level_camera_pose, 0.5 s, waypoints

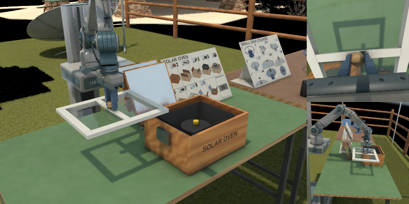R -157 425 995, 0 100 1, -61 -1 79, 29. Base. Camera 656, -1 39 92, 100 2 0
R461606499500600501439499579029 B500500500

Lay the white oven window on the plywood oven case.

R510601510500600500438500578000
